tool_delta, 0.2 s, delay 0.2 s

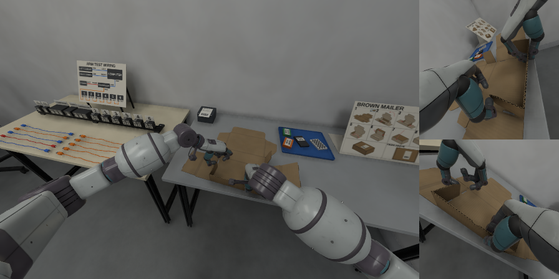R 171 605 368, 0 100 0, 22 0 98, 0, tips 22 43 152, 29 61 154, 6 59 152. L 49 595 500, 16 99 5, -94 17 -31, 16, tips 24 -33 133, 26 -84 135, 8 -55 93. Base. Camera 656, 0 66 75, 100 0 0

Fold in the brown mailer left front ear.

R500499507501500500500t503528489i500480490m501493496 L455543479511504505505t500503501i500498501m500499499 B500500500
